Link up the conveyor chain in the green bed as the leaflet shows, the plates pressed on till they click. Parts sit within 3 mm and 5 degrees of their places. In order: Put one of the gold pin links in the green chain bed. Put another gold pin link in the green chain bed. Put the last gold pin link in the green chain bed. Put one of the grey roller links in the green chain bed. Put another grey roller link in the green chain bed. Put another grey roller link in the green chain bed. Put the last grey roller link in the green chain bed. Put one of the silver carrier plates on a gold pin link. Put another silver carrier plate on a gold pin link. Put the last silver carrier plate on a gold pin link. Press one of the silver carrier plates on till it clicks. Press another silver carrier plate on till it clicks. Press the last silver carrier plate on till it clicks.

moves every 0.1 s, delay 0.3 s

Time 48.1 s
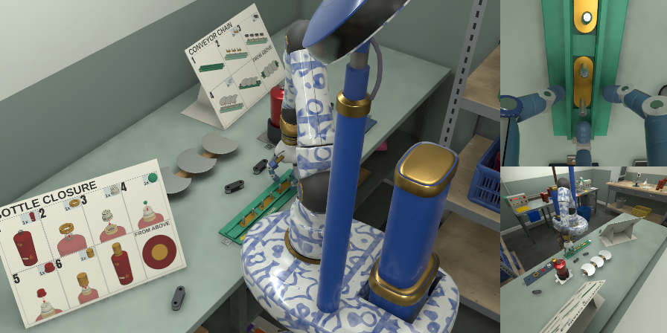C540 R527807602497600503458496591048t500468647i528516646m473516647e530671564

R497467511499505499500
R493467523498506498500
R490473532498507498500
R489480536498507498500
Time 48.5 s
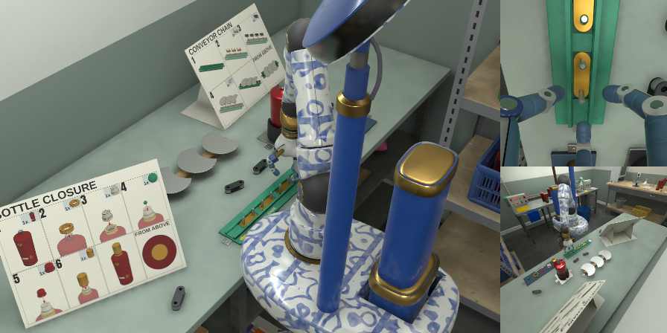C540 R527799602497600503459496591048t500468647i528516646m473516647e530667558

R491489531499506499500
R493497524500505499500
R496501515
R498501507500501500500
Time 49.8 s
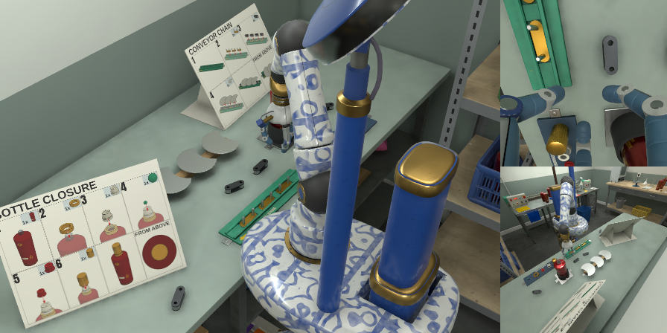C540 R522787621500600500472500596048t500468647i528516646m473516647e525670561

B490461500
B488457501
B487454501
B487453500
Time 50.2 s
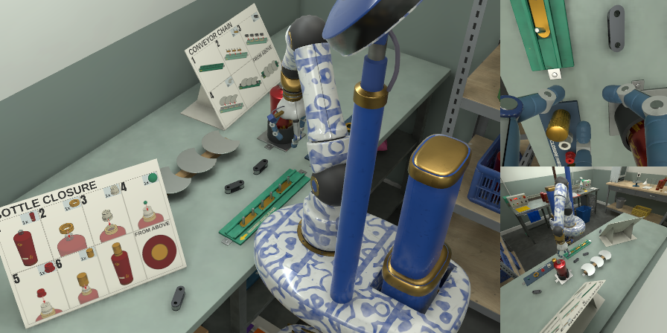C540 R531787628500600500472500596048t500468647i528516646m473516647e534670568

B487453500
B487454500
B488457500
B489461500
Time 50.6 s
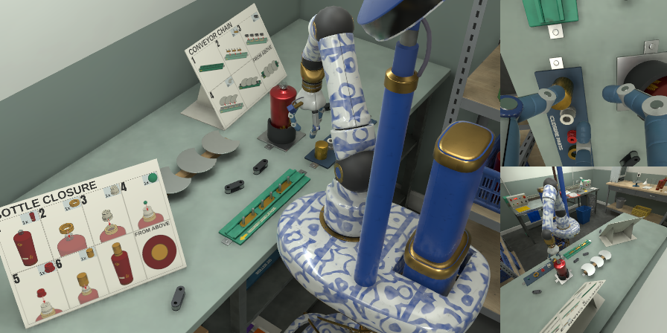C540 R546787641500600500472500596048t500468647i528516646m473516647e549670580

B491465501
B492471500
B494478500
B496485500
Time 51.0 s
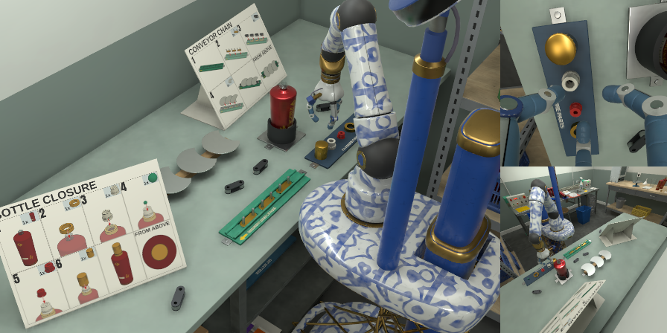C540 R561787652500600500472500596048t500468647i528516646m473516647e564670592

hold
hold
hold
hold
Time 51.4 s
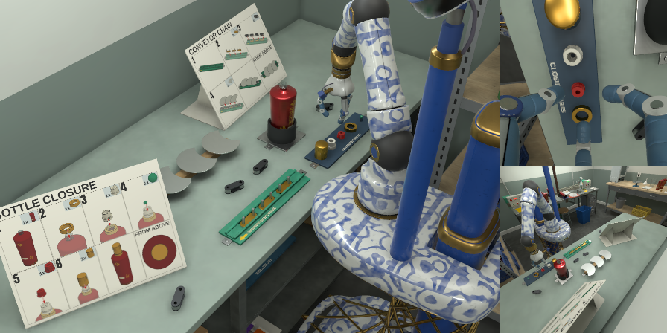C540 R569787659500600500472500596048t500468647i528516646m473516647e572670598

hold
hold
R499498506
R498497514
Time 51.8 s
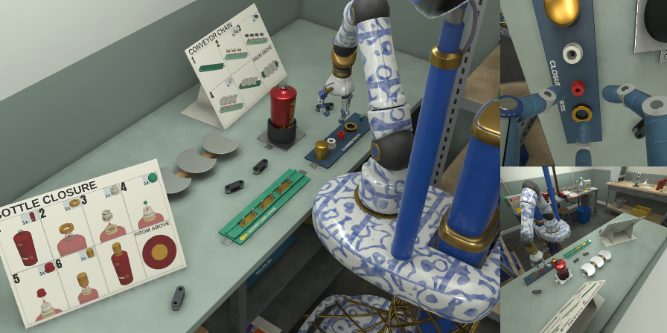C540 R569787659500600500472500596048t500468647i528516646m473516647e572670598

R497498524
R496500532
R495503539
R494505545
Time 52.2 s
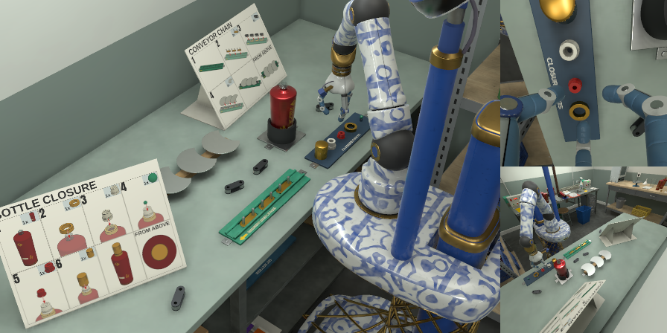C540 R568786662500600500472500596048t500468647i528516646m473516647e572671600

R494508547
R494509547
R494511546
R494513545
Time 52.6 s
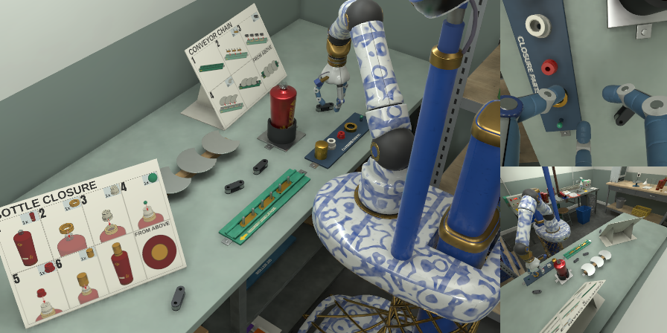C540 R566787677500600499472501596048t500468647i528516646m473516647e570680609

R495516542
R496518536
R497518524
R498516514
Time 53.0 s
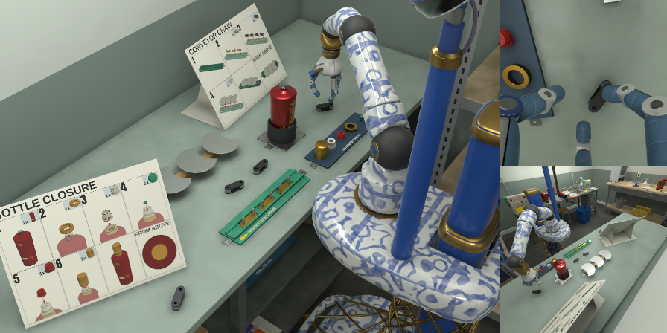C540 R564791696500600499472501596048t500468647i528516646m473516647e570698622

R499509507
hold
R500500500
hold
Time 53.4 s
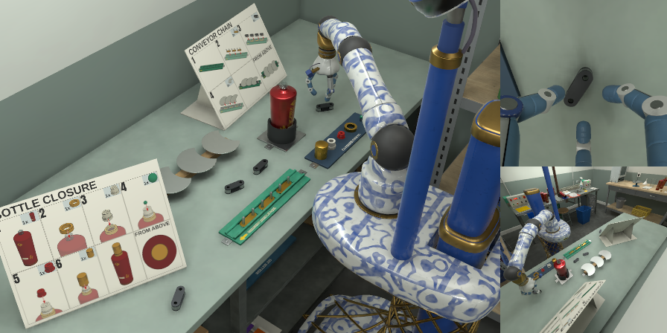C540 R563798707500600499472501596048t500468647i528516646m473516647e572717629

hold
hold
hold
R502507500
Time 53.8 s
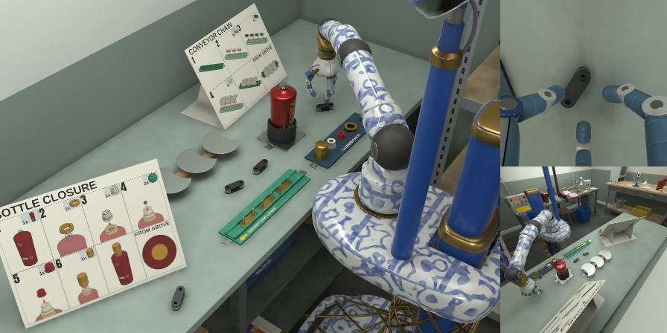C540 R563799708500600500472500596048t500468647i528516646m473516647e572718629

R504515499
R504521499
R502523499
R501519499
R501512500
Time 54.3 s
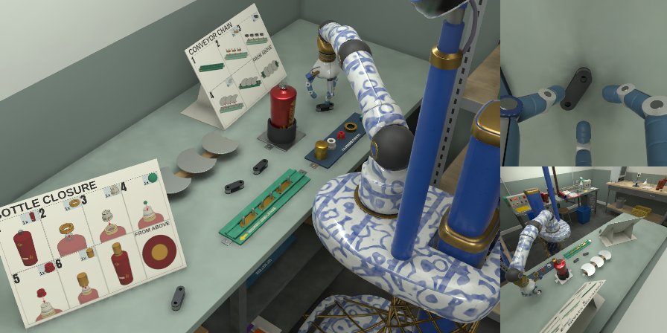C540 R563802708500600500472500596048t500468647i528516646m473516647e572719629

hold
hold
hold
Rt500503500i498499500m502499500
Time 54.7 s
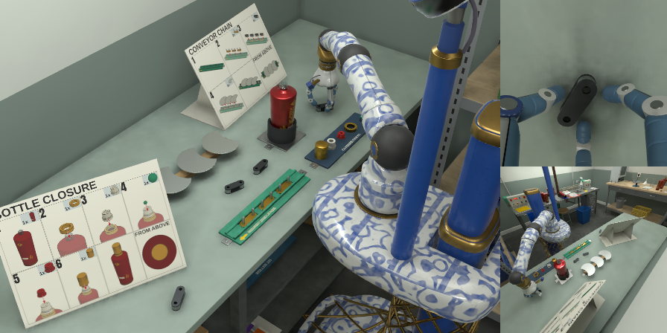C540 R564810707500600500472500596048t500468647i528516646m473516647e572723630

Rt500509500i493496500m507496500
Rt500512500i490494500m510494500
Rt500512500i490494500m511494500
Rt500501500i495497500m504498500
Rt500501498i499499498m502499498
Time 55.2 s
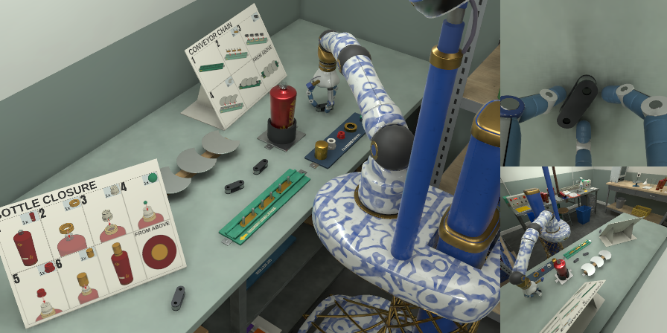C540 R564810707500600500472500596043t500471647i526515646m474515647e572723630

Rt500504497i497497497m504497496
hold
R500499500t500507498i495496498m505496498
R500494500
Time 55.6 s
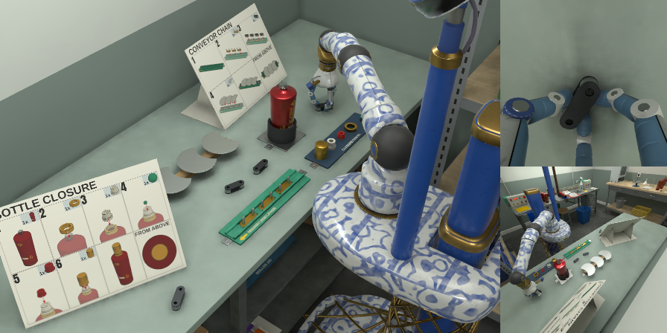C540 R564810707500600500472500596027t500477647i518511646m483511647e572723630

R501488499
R506481497500499500500i496497498m505496498
R512476492500497500500t500506498
R511473475500494500500
